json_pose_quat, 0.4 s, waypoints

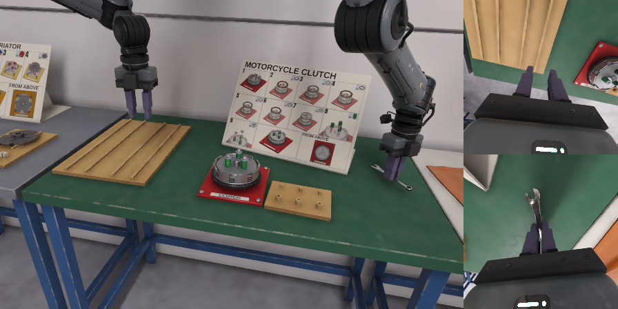R 275 -482 36, 0 0 -100, 52 -85 0, 10. L 181 211 177, 1 0 -100, 8 -100 0, 32. Base. Camera -579 -187 488, 87 17 -46, 20 -98 3
{"right": {"position": [0.275, -0.482, 0.036], "rotation": [0.001, -0.962, -0.271, 0.000], "gripper": 0.010}, "left": {"position": [0.181, 0.211, 0.177], "rotation": [0.000, -0.999, -0.041, -0.003], "gripper": 0.032}, "base": [0.000, 0.000, 0.000]}

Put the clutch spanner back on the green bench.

{"right": {"position": [0.276, -0.487, 0.015], "rotation": [0.001, -0.961, -0.276, 0.000], "gripper": 0.000}, "left": {"rotation": [0.000, -0.999, -0.041, -0.002]}, "base": [-0.001, 0.000, 0.000]}
